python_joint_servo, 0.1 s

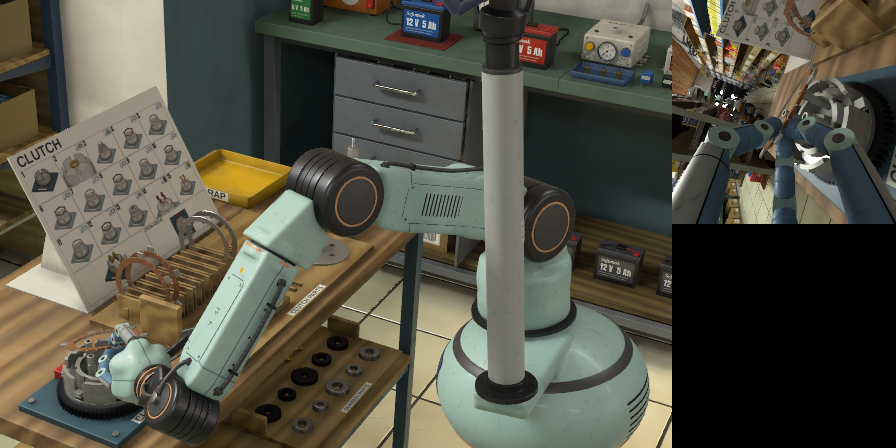R joints -65 61 75 -82 89 -37, 441 426 121, 84 -51 -20, -15 13 -98, 1, tips 0 -10 147, 6 4 146, -6 4 146. Torso joints 293. Base. Camera -481 1501 1049, 41 -79 -46, -88 -48 3
arm.servo_j([-1.129, 1.073, 1.315, -1.437, 1.561, -0.653])
arm.gripper.move(0.001)
arm.move_thumb(0.000, -0.010, 0.147)
arm.move_index(0.006, 0.004, 0.146)
arm.move_middle(-0.006, 0.004, 0.146)
torso.move(0.293)
base.move(0.000, 0.000, 0.000)

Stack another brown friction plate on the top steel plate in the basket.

arm.servo_j([-1.132, 1.087, 1.331, -1.475, 1.575, -0.645])
arm.gripper.move(0.000)
arm.move_thumb(0.000, -0.001, 0.142)
arm.move_index(-0.002, -0.002, 0.140)
arm.move_middle(0.004, -0.002, 0.140)
base.move(0.000, 0.000, -0.001)
